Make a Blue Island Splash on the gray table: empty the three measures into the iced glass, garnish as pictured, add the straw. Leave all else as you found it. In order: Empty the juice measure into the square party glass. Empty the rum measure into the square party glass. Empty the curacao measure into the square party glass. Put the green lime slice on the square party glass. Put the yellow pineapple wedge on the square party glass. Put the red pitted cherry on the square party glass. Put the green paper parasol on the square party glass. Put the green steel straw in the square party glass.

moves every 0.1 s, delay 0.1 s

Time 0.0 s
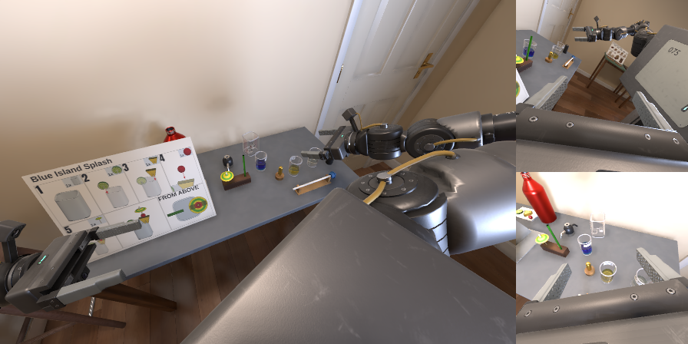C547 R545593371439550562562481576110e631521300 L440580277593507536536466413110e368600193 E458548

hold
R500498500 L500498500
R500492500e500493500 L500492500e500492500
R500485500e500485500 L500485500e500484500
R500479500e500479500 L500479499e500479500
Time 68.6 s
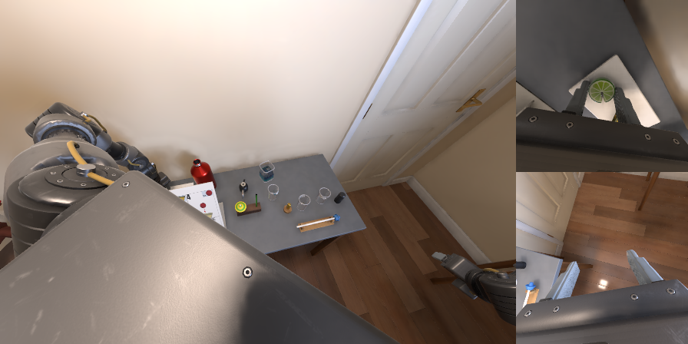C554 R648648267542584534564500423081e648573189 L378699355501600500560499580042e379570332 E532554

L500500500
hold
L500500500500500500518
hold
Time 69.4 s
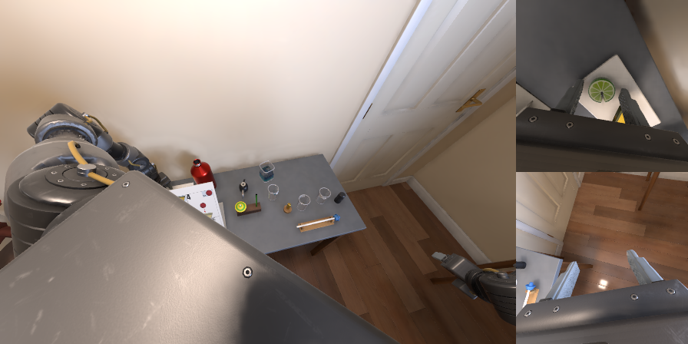C554 R648648267542584534564500423081e648573189 L378699355501600500560499580060e380570332 E532554

L500473500
L500478499
hold
hold
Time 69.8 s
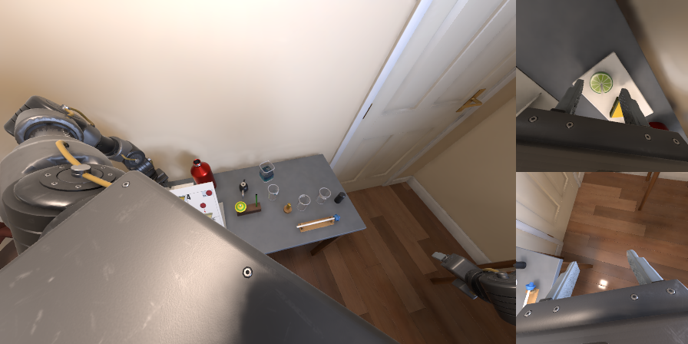C554 R648648267542584534564500423081e648573189 L378691355500600501560499580060e375564330 E532554

hold
hold
hold
L487495491497497495500
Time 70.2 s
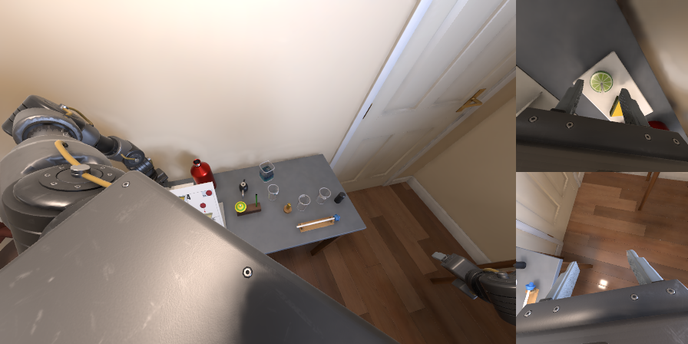C554 R648648267542584534564500423081e648573189 L378691355501600500560499580060e375564329 E532554

L474492483493493489500
L467493477491491487500
L469496476491491487500
L474501477490491488500
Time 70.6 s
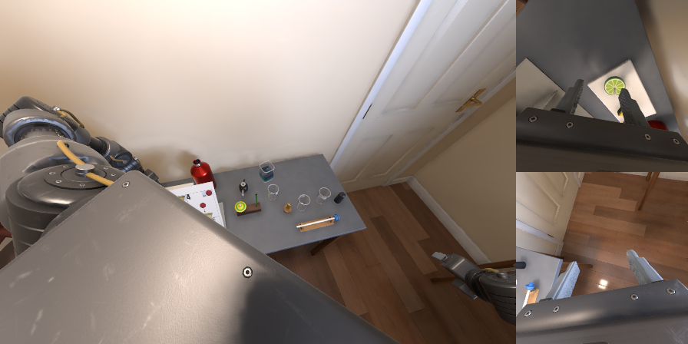C554 R648648267542584534564500423081e648573189 L370689349513599493553499585060e372563327 E532554

L480505479489491489500
L487506484490490490500
L492505489491489491500
L497503494493487491500
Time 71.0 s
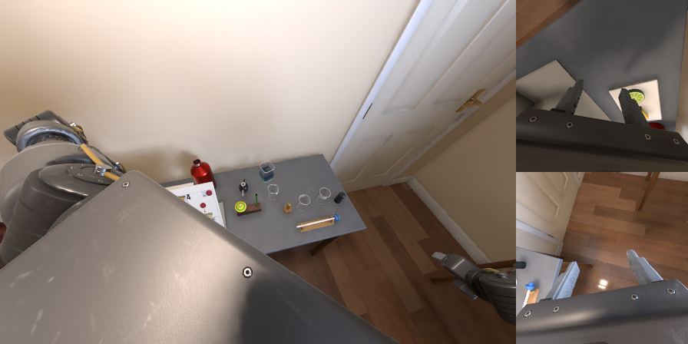C554 R648648267542584534564500423081e648573189 L361690341531593482541504591060e374572325 E532554

L499501497495486491500
L500498500497485491500
L501496503499484492500
L504494507500483494500
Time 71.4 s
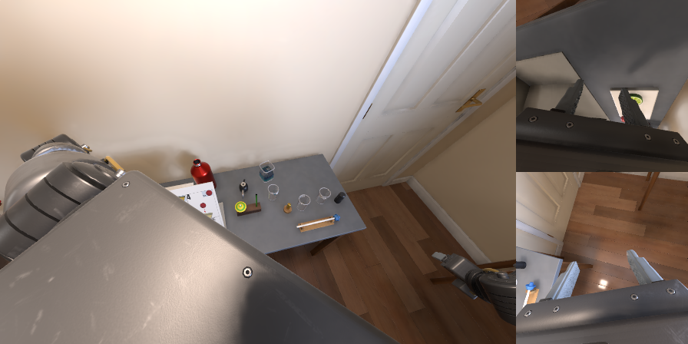C554 R648648267542584534564500423081e648573189 L360691339546587482523508597060e374584318 E532554

L509492511501483496500
L516490518503483497500
L523489522504483498500
L530487527504483499500
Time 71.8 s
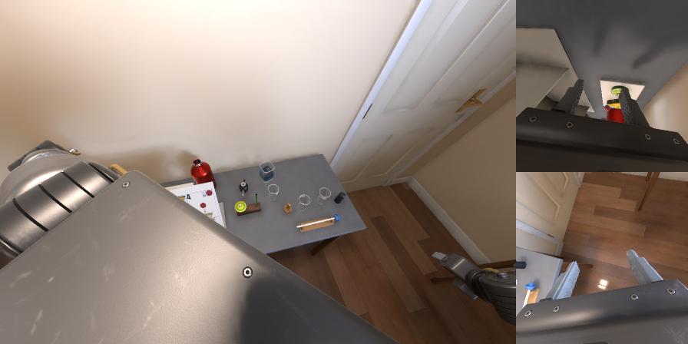C554 R648648267542584534564500423081e648573189 L365687345555583498496505600060e369579313 E532554

L532486528504484500500
L522490519503489500500
hold
L500500501
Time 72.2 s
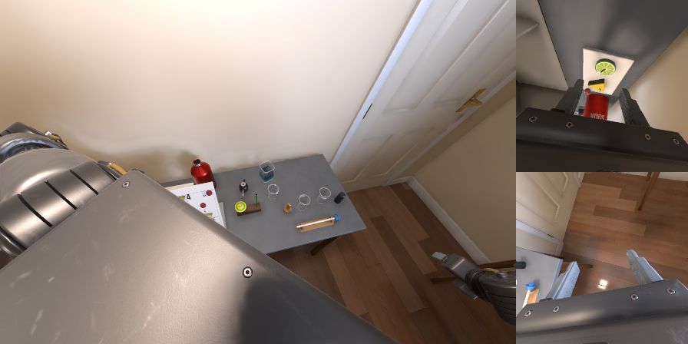C554 R648648267542584534564500423081e648573189 L375683354554583512477501597060e367570315 E532554

L499501500
hold
L502502500
L508514501
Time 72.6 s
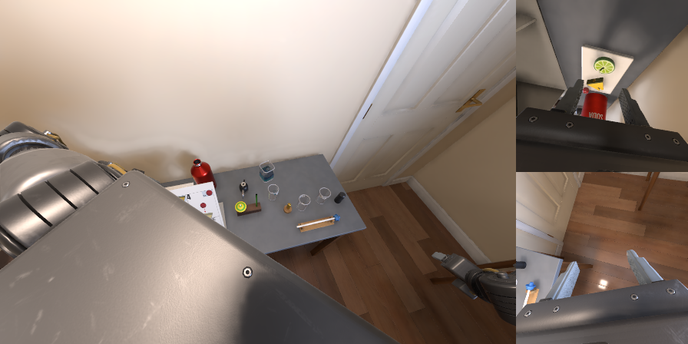C554 R648648267542584534564500423081e649573189 L375683354554583513477500597060e367571315 E532554

L514527503500501500497
L512529503
L507525502500500501500
L502519500500500501497
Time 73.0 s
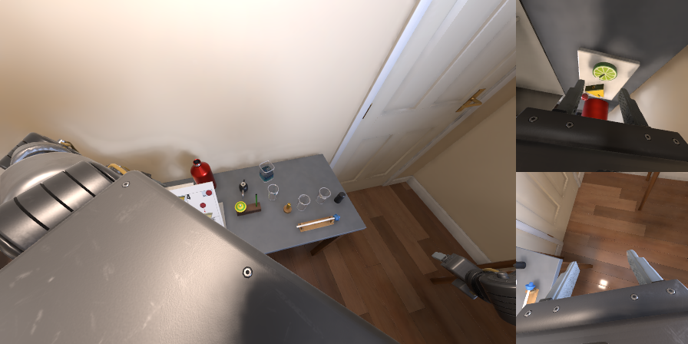C554 R648648267542584534564500423081e648573189 L379692355555583512478500598057e370580315 E532554

L501514500
L500507500
hold
hold
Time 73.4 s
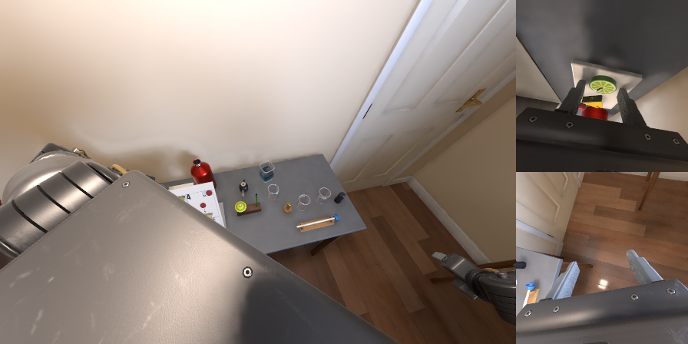C554 R648648267542584534564500423081e648573189 L380698355555583512478500598054e373586315 E532554

L500500500500499500497
hold
L500500500500500500497
hold
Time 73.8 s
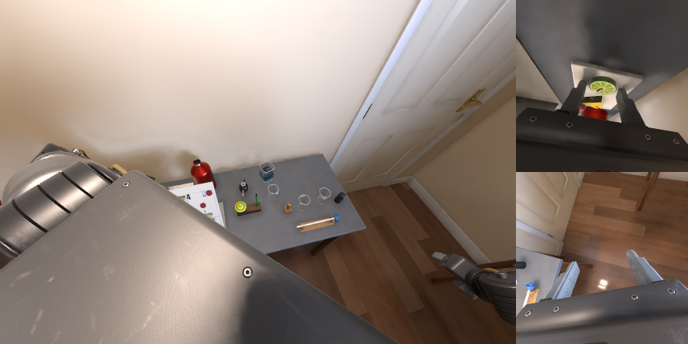C554 R648648267542584534564500423081e648573189 L380698355554583512477500597051e373586314 E532554

L500500500500500500497
hold
L500500500500500500497
hold
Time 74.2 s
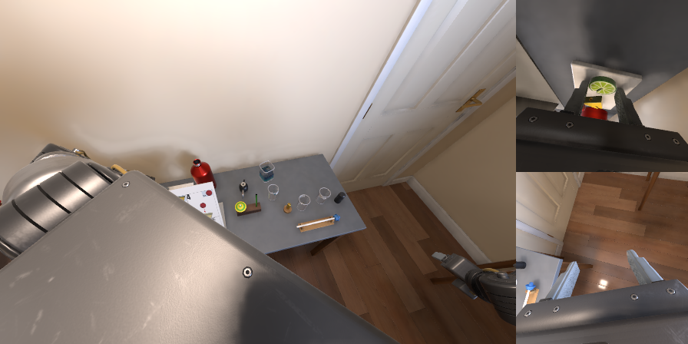C554 R648648267542584534564500423081e648573189 L380698355554583512477500597045e373586314 E532554

hold
hold
L503485500500502501500
L506470502500504502500
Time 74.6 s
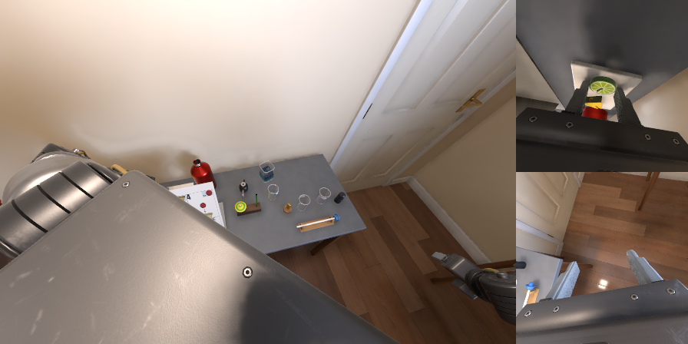C554 R648648267542584534564500423081e648573189 L380698355554583512478500597043e372584315 E532554

L512462505501509506500
L521463507501514508500
L525462508502517510500
L526460508503517510500
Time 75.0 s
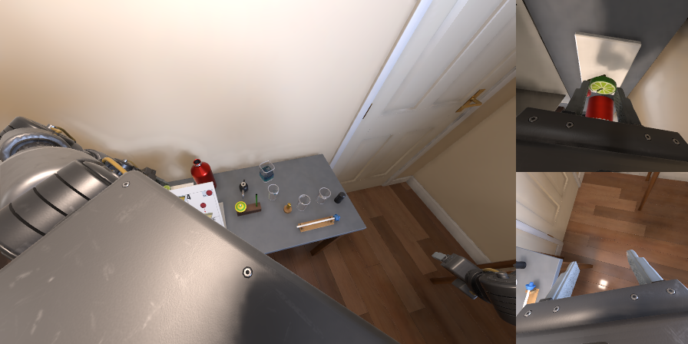C554 R648648267542584534564500423081e648573189 L386683358548588506492497600043e368563321 E532554

L527456507504517509500
L528453507506516508500
L528452507509512507500
L530451508513509505500
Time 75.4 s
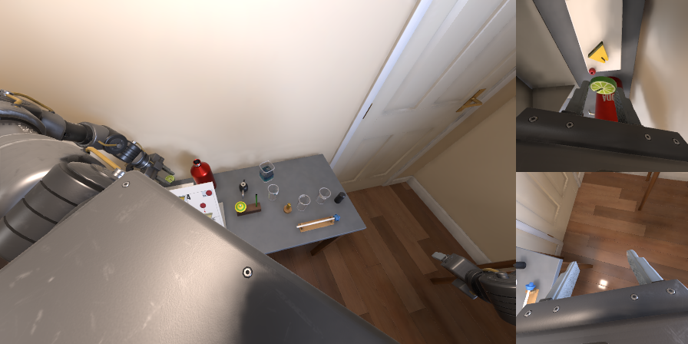C554 R648648267542584534564500423081e648573189 L396667360538593503514492599043e367550320 E532554

L531454507515506503500
L532457507517503502500
L532463508519500501500
L533470508520498500500
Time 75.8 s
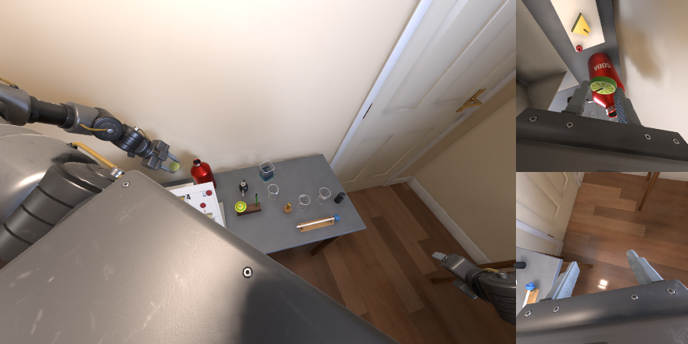C554 R648648267542584534564500423081e648573189 L411645364532592523524469592043e365532315 E532554

L535478509520498499500
L538483511519499499500
L542490514519500500500
L546496517519502501500
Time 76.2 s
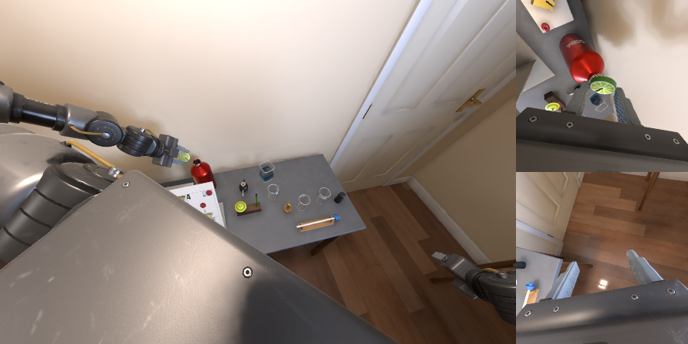C554 R648648267542584534564500423081e648573190 L424637368531583546522447582043e364532314 E532554

L550504518517506503500
L552511518513510505500
L551520514508511509500
L550526509505509513500
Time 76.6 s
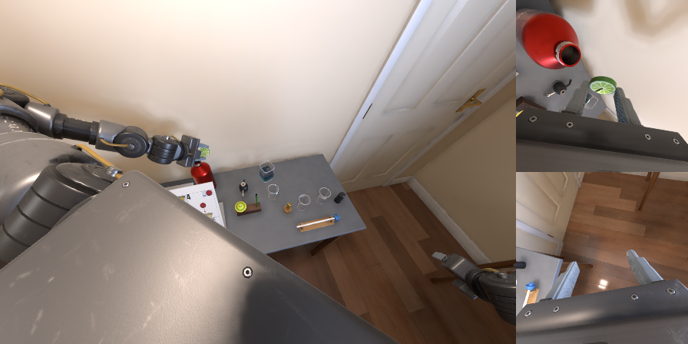C554 R648648267542584534564500423081e648573189 L447639376533571562534430563043e370558324 E532554

L546527505505504515500
L543526503507500516500e545559526
L528516501505499511500e533537518
hold
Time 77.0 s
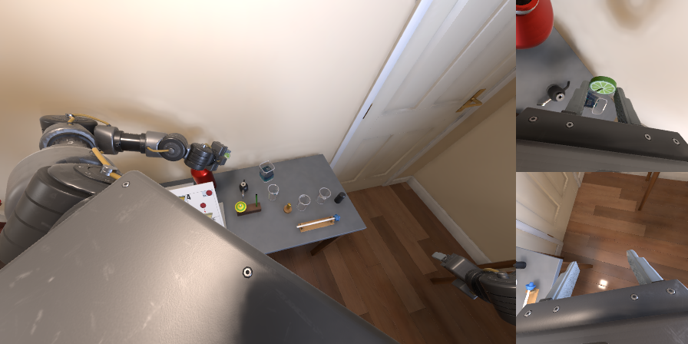C554 R648648267542584534564500423081e648573189 L464649378523572565550434556043e382577332 E532554

hold
L498500498
L502502499501499501500
L518511502504498507500
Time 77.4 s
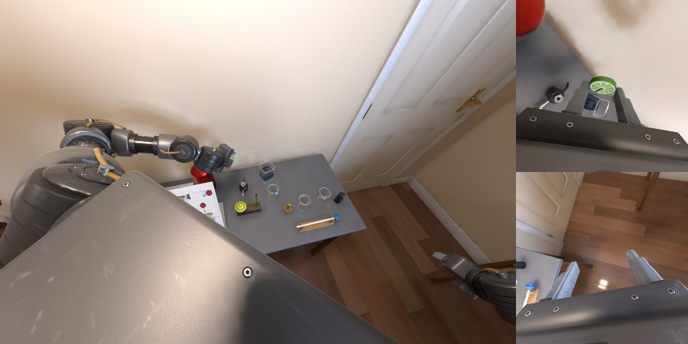C554 R648647267542584534564500423081e648573190 L467650378519572566552435555043e386581334 E532554

L535522504508496513500
L544526504510495515500
L545525504510495516500
L545523504511495517500
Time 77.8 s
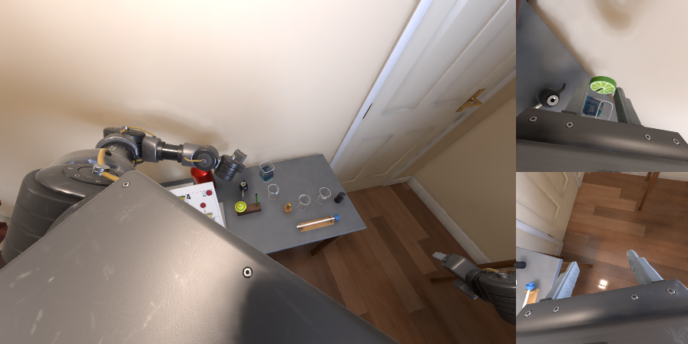C554 R648647267542584534564500423081e648573189 L478658379506568573559438552043e403592341 E532554

L544524503511495517500
L545523503511495516500
L542521503509495515500
L527513501506497510500
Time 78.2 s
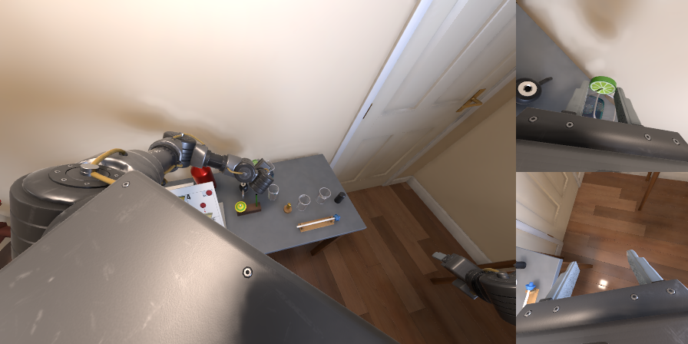C554 R648647267542584534564500423081e648573189 L497667382485554583570446548043e437603345 E532554

L510505500
hold
hold
hold
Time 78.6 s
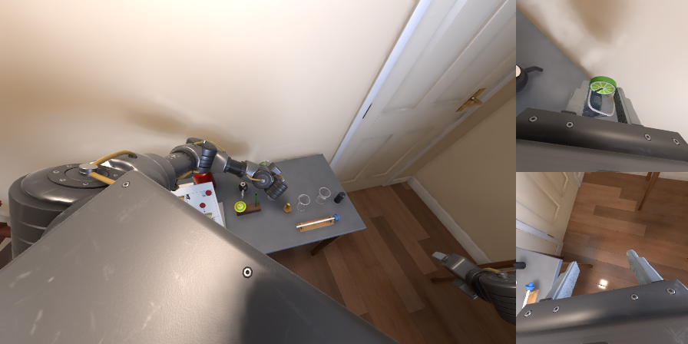C554 R648648267542584534564500423081e648573190 L504671382479548585573450547043e449607343 E532554

hold
L502500500
hold
hold
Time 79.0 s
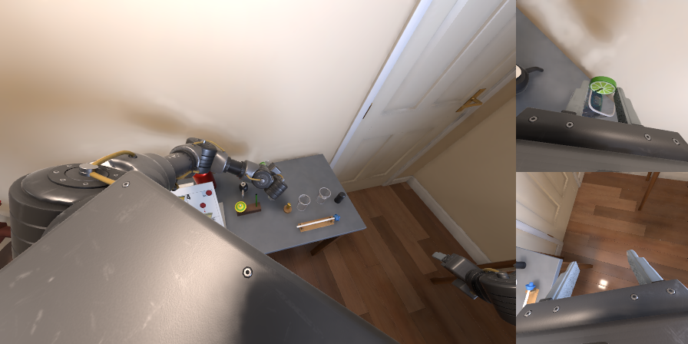C554 R648648267542584534564500423081e648573189 L504671382479548585573450547043e449607343 E532554

hold
L499505500
L499509501499499501500
L500510501
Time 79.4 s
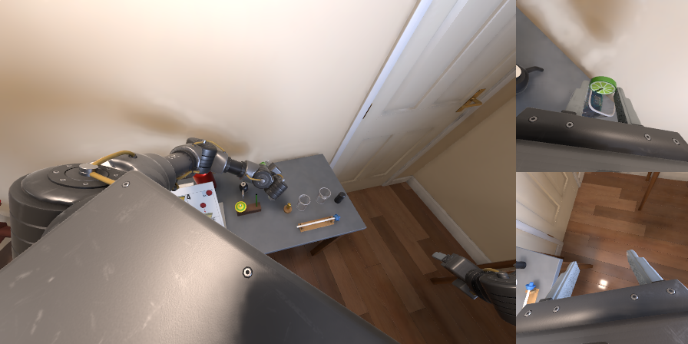C554 R648647267542584534564500423081e648573189 L504672382479548585573450547043e450607343 E532554

L500510500
L499510499
L499509500
L500509500
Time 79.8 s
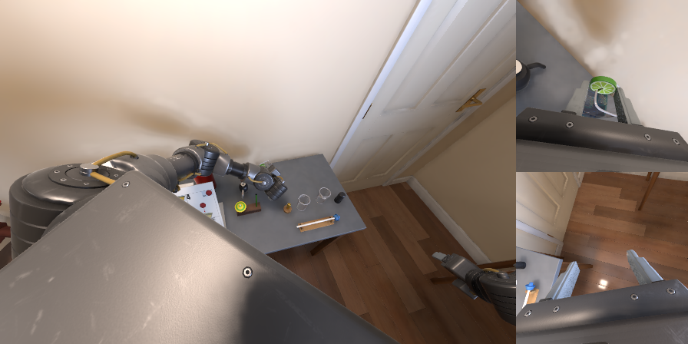C554 R648648267542584534564500423081e648573189 L504676382477549584573451548043e452608342 E532554

L500509500
L500506499
hold
hold
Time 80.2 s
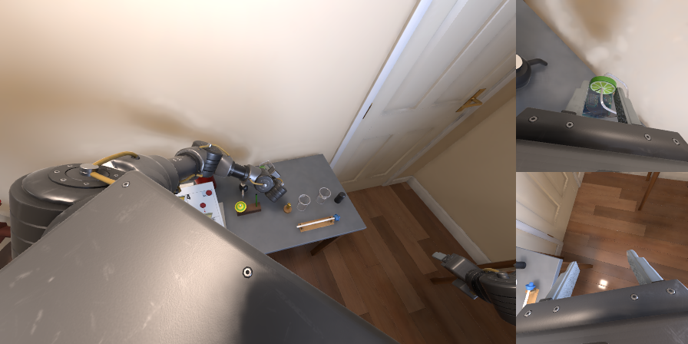C554 R648648267542584534564500423081e648573189 L504679382477549584573451548043e453609341 E532554

hold
L500501500500500500512
hold
hold
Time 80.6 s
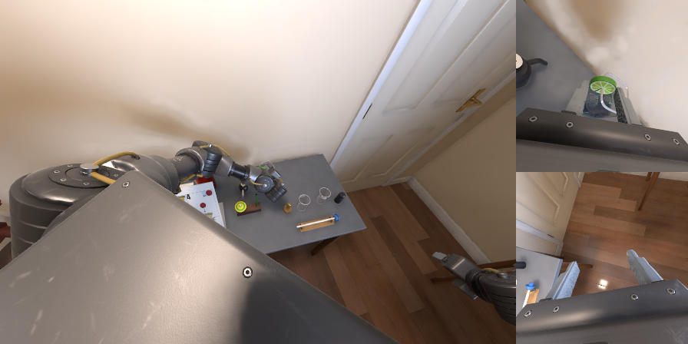C554 R648648267542584534564500423081e648573189 L504679382478549585573451548044e453609341 E532554

hold
L501493495499501499500
L504482484497503497500
L507473478495507495500
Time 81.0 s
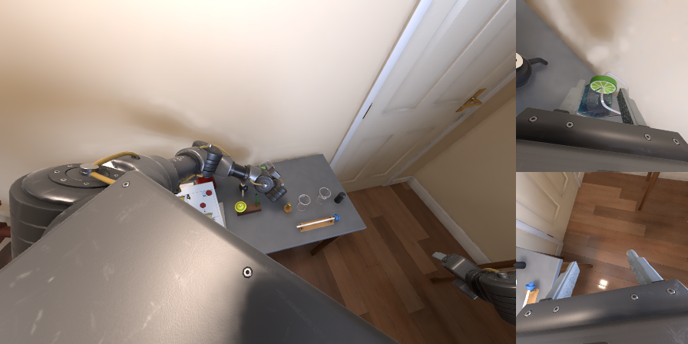C554 R648648267542584534564500423081e648573189 L504679381478549584573451548055e452608341 E532554

L508468478493510492500
L506473484493509493500
L503486492496505496500
L502497498499502499500
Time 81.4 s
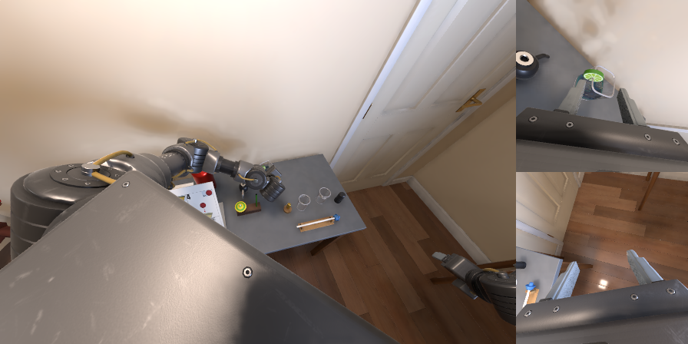C554 R648647267542584535564500423081e648573190 L507667373493558581573448544055e441606343 E532554

L501500501
hold
L489496503499499496509
L469491508497497489500
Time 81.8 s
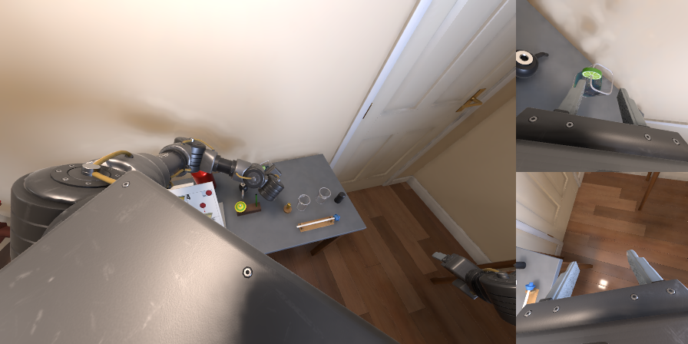C554 R648648267542584534564500423081e648573189 L507666372495559581574448543055e440606343 E532554

L454487512496496483500
L450486513495495482500
L452485513494495482500
L455485512493494483500e440470492
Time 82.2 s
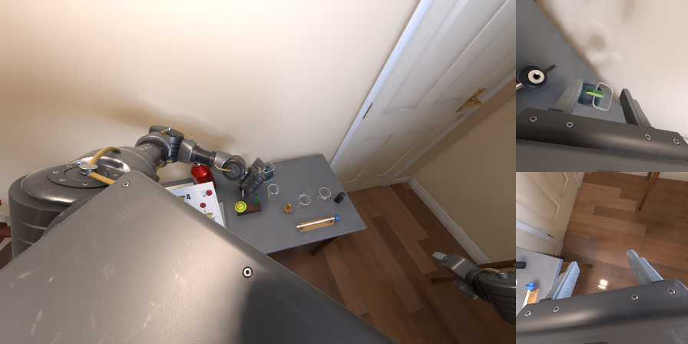C554 R648647267542584534564500423081e648573189 L492661376503563578559436549064e421595347 E532554

L458486510492493484500e440482479
L459487507491492485500e447486476
L461484507491492485500
L463485505490491486500
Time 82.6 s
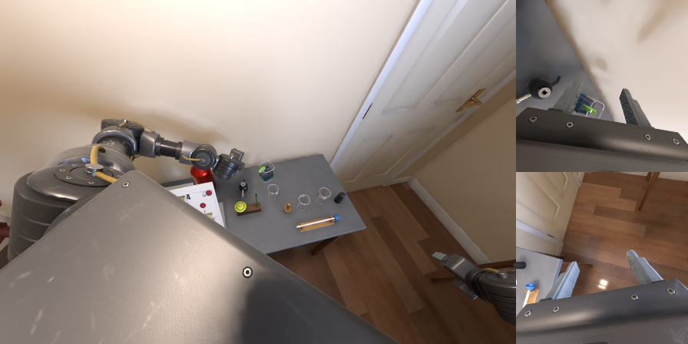C554 R648648267542584535564500423081e648573189 L473656381512570571537431562064e397585341 E532554

L466486501489490488500
L468485497489489490500
L468483493489488491500
L468483488488487492500
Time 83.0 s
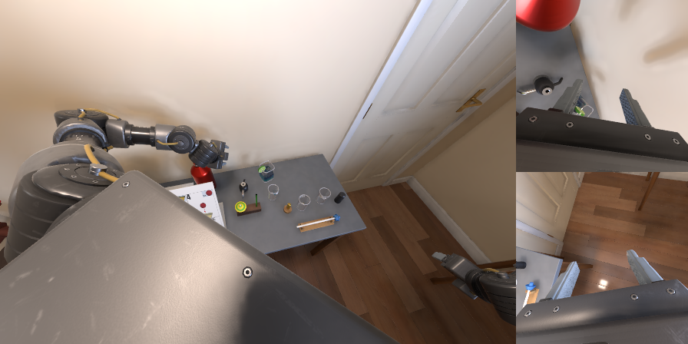C554 R648648267542584534564500423081e648573189 L457648381516578561512437577064e382570334 E532554

L466484483488486492500
L465486479488486494500
L463489477488485494500
L460495477489485495500
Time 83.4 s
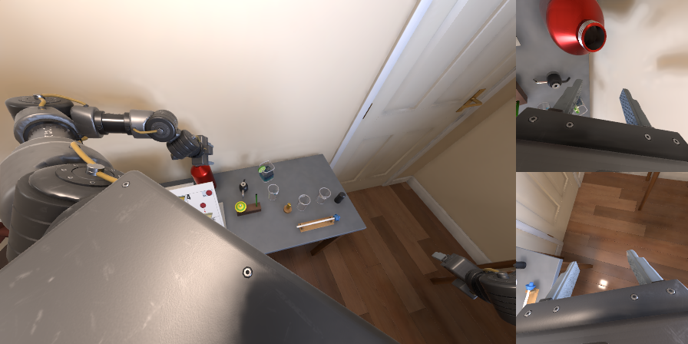C554 R648648267542584534564500423081e648573189 L445642374514585551492449586064e375561330 E532554

L458506480490485495500
L457517485490485494500
L457527489490485493500
L459534493490485492500
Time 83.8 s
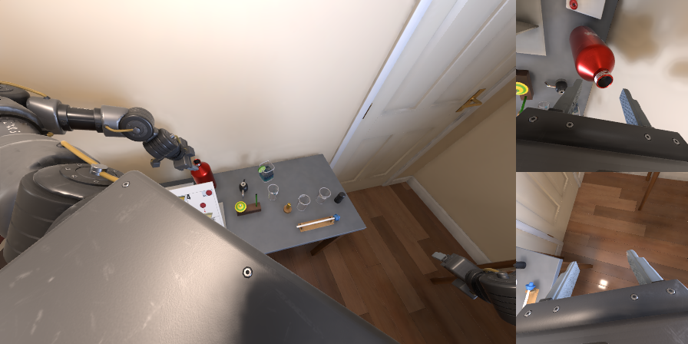C554 R648648267542584535564500423081e648573190 L427644366511591541469464588064e367549321 E532554

L461538494491485492500
L463541493491485493500
L465543490491485494500
L467543488491485494500
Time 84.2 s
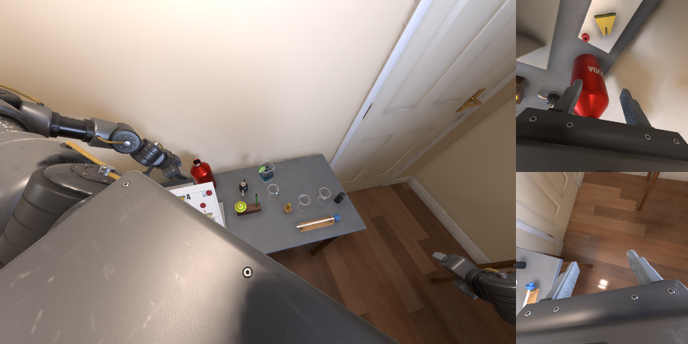C554 R648648267542584534564500423081e648573189 L409662362514595529444483581064e366548319 E532554

L467544486491484495500
L468543485491484495500
L476533487493487496500
L488516493
